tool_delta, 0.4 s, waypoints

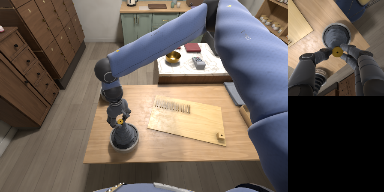R -131 664 369, 0 100 0, -74 0 -67, 19, tips 0 -20 177, 15 21 178, -15 22 178. Base. Head 0 50. Camera 1727, 0 77 64, 100 0 0

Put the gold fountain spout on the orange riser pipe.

R500500510500500500484t500510497i500493498m500492498 B500500500
